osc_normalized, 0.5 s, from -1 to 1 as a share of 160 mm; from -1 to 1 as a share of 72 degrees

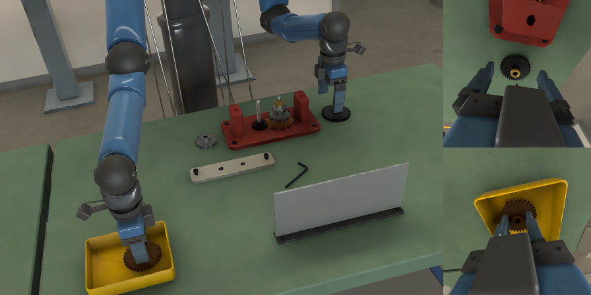R 599 -486 29, 0 1 -100, 95 -30 0, 37. L 431 183 61, 0 0 -100, -95 30 0, 94. Base. Camera 1275 -585 807, -70 34 -63, 50 86 -10

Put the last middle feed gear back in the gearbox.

[0.001, 0.002, 0.054, 0.000, 0.000, 0.000, 0.21, 0.000, 0.002, 0.054, 0.000, 0.000, 0.000, -1.00, 0.000, 0.000, 0.000]
